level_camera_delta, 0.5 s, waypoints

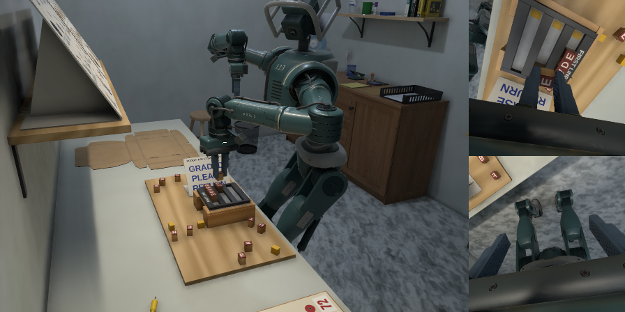R 9 338 1452, 0 100 0, -7 0 100, 110. L -38 484 1025, 0 100 0, -84 0 -54, 19. Base. Camera 628, 0 39 92, 100 -1 0

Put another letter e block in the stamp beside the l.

R500500500500500500500 L507540500500522500490 B500500500
